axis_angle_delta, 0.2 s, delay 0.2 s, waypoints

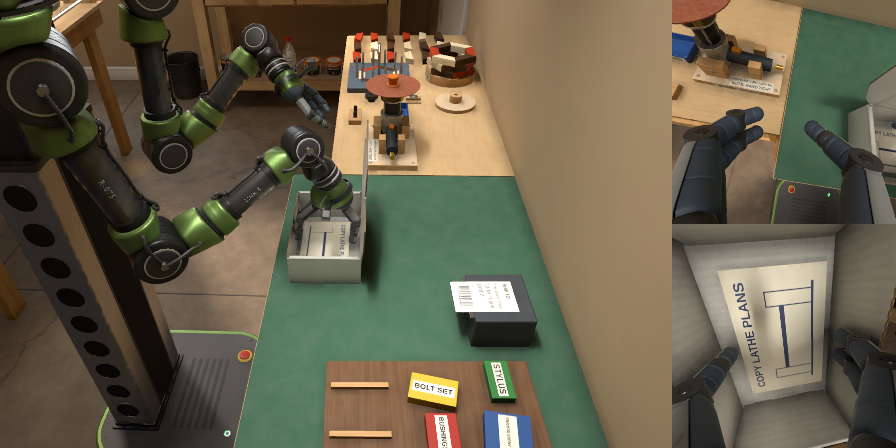R 452 2 39, -15 0 -99, -99 0 15, 104, tips 0 -61 146, 12 60 147, -12 61 147. L 428 305 173, 65 3 -76, 9 -100 3, 45, tips 0 32 146, 12 -30 147, -12 -30 147. Base. Camera 547 -896 813, -6 77 -64, 100 6 -3

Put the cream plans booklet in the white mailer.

right position: -1.5 -3.6 6.5; rotation: -0.10 -0.52 -0.85 15.1; gripper: 9.1; thumb: 0.0 0.6 0.1; index: 0.0 -0.4 0.0; middle: 0.0 -0.3 0.0
left position: 0.0 0.0 0.0; rotation: 0.18 0.65 -0.74 0.4; gripper: 4.5; thumb: 0.0 0.0 0.0; index: 0.0 0.0 0.0; middle: 0.0 0.0 0.0
base: -0.1 0.0 0.0
